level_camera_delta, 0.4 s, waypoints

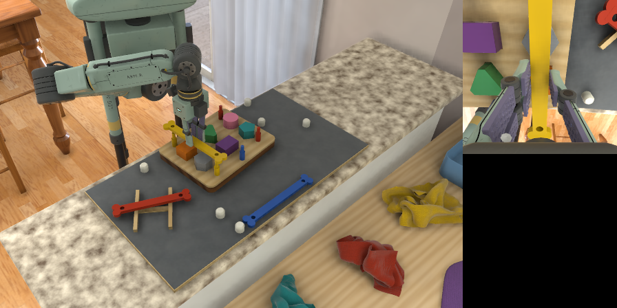R -106 827 967, 0 100 1, -68 1 -73, 21. Base. Camera 954, 0 68 74, 100 0 0

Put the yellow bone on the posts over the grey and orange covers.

R500511501500501500479 B500500500
